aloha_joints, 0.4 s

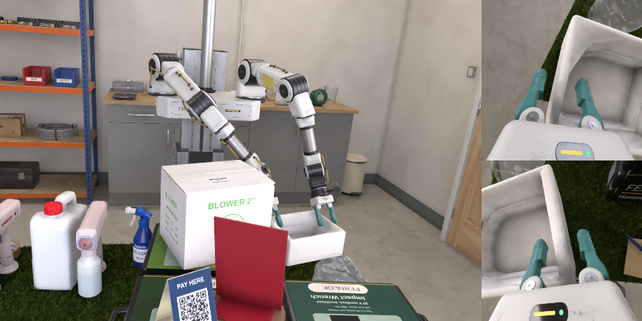R joints -25 109 45 47 -136 39 -71, 500 186 91, 65 15 -75, 23 -97 0, 47. L joints 18 88 -15 84 -28 -32 -150, 479 399 88, 57 15 -81, 24 -97 0, 46. Torso joints 834. Camera 1711 -224 705, -93 22 -30, 20 98 8
[0.311, 1.534, -0.260, 1.458, -0.488, -0.553, -2.625, 0.64, -0.439, 1.903, 0.778, 0.821, -2.372, 0.688, -1.241, 0.65, 0.834]

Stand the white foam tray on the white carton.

[0.314, 1.537, -0.259, 1.451, -0.492, -0.550, -2.621, 0.12, -0.439, 1.904, 0.772, 0.824, -2.390, 0.684, -1.226, 0.17, 0.834]
